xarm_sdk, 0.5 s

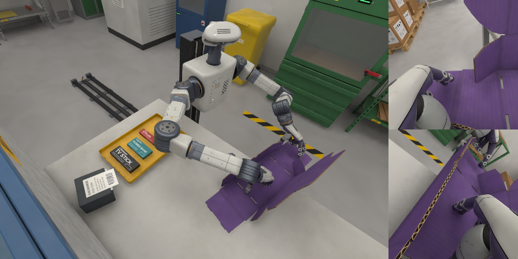R 600 -275 894, 20 0 -98, 13 99 2, 96, tips 15 -13 123, 24 106 124, 6 107 125, -10 40 66, -21 39 60. L 607 -9 906, 19 -36 -91, -94 -35 -6, 96, tips 15 13 123, 24 -105 125, 6 -107 125, -10 -40 66, -22 -39 60. Base. Camera 645 -782 1663, -44 50 -74, 69 72 8
right.set_servo_cartesian([599.8, -275.4, 894.1, 178.6, 11.3, 172.5])
right.set_gripper_position(850)
right.move_thumb(15.0, -12.7, 122.8)
right.move_index(24.3, 105.7, 124.2)
right.move_middle(6.2, 107.4, 125.3)
right.move_ring(-9.7, 40.4, 66.1)
right.move_little(-21.3, 39.4, 59.9)
left.set_servo_cartesian([607.0, -8.9, 905.9, -176.2, -24.0, -71.1])
left.set_gripper_position(850)
left.move_thumb(15.0, 12.7, 122.7)
left.move_index(23.7, -104.7, 124.7)
left.move_middle(6.3, -106.5, 125.3)
left.move_ring(-10.0, -39.8, 65.8)
left.move_little(-21.5, -39.3, 59.7)
base.move(0.0, 0.0, 0.0)

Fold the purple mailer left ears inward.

right.set_servo_cartesian([600.3, -278.2, 878.7, 180.1, 10.3, 172.8])
right.set_gripper_position(792)
right.move_thumb(19.0, -4.5, 124.9)
right.move_index(25.4, 104.7, 124.2)
right.move_middle(6.2, 95.6, 127.2)
right.move_ring(-9.9, 39.7, 66.2)
right.move_little(-21.1, 39.3, 59.8)
left.set_servo_cartesian([644.5, -36.4, 909.7, -175.8, -22.5, -75.1])
left.move_thumb(14.7, 11.8, 123.4)
left.move_index(23.8, -106.4, 124.4)
left.move_middle(6.3, -106.7, 125.3)
left.move_ring(-10.1, -39.9, 65.6)
left.move_little(-21.3, -39.3, 59.7)
base.move(-0.2, 0.0, 0.0)
